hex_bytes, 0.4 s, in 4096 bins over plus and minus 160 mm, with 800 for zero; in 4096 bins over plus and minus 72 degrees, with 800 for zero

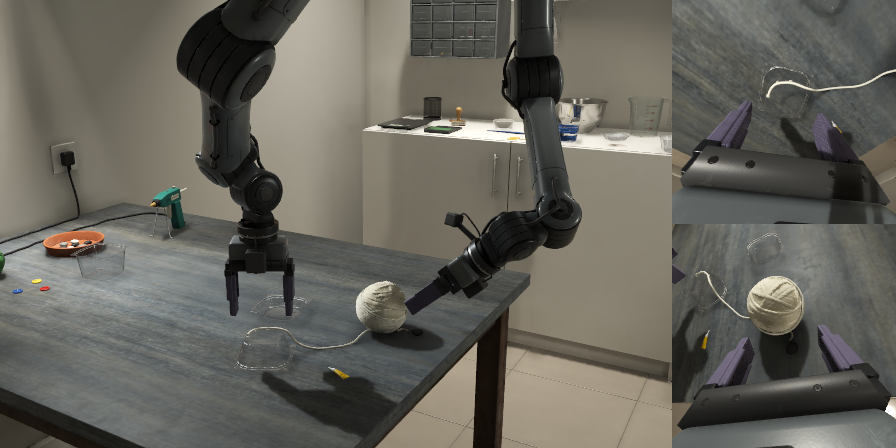R 153 518 1238, -69 66 29, 48 11 87, 88. L -137 493 1155, 0 100 0, 100 0 -4, 84. Base. Camera 592, 0 29 96, 100 2 0

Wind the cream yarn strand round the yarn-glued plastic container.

7C97F18517FA82672C1058158168427FF7FF83C1B4800800800
